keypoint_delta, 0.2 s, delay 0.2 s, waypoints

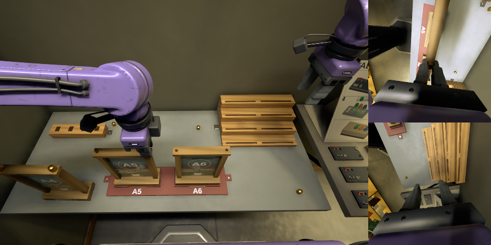R 339 353 351, 0 100 0, -1 0 100, 46. L -97 411 214, 0 100 0, -1 0 100, 15. Head -1 54. Camera 656, 0 81 58, 100 0 0

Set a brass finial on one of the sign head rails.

R500500499499500502499499502 L500507499500499486500499516 E501500
